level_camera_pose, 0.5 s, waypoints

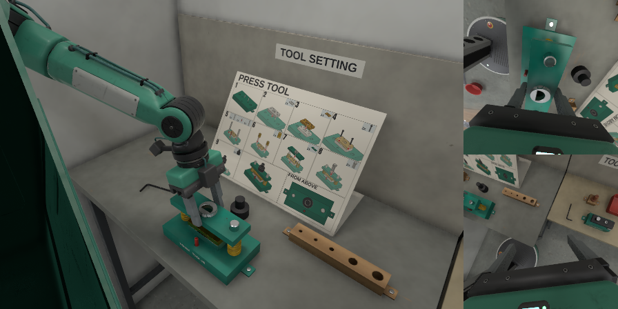R 284 256 122, 7 91 42, 99 0 -15, 110. L -50 455 456, 20 97 -15, 65 -1 76, 56. Base. Camera 555, 0 56 83, 100 0 0
R571564280507591542599500485110 L487614364520597485565499576056 B500500500

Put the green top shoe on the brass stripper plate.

R571564280506591542599500485110 L487616364519597485565499576041
